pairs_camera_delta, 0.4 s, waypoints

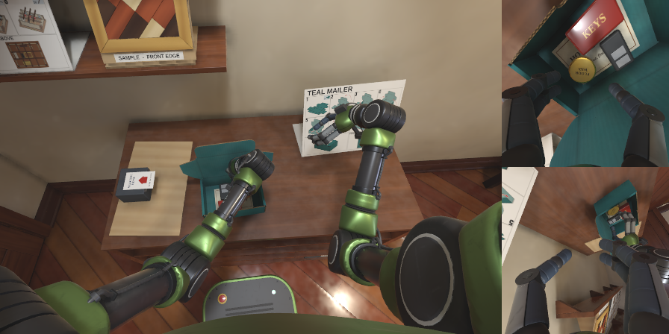R 215 -114 817, -61 28 74, -35 75 -57, 40, tips 0 -29 146, 12 28 147, -12 28 147. L -33 64 945, 1 47 88, -82 -50 28, 71, tips 0 44 146, 12 -44 146, -12 -44 146. Base. Camera 956, 0 -49 -87

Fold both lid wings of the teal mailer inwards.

R: position x=-83 y=+46 z=+56 rotation rx=+5.5 ry=-3.5 rz=-9.4 grip=-1 thumb thumb_x=+0 thumb_y=+1 thumb_z=+0 index index_x=+0 index_y=+0 index_z=+0 middle middle_x=+0 middle_y=+0 middle_z=+0 | L: position x=-137 y=-27 z=-98 rotation rx=+18.7 ry=+8.6 rz=-8.2 grip=+1 thumb thumb_x=+0 thumb_y=+0 thumb_z=-1 index index_x=+0 index_y=+0 index_z=+0 middle middle_x=+0 middle_y=+0 middle_z=+0 | base forward=+0 left=+0 turn_left=+0.0
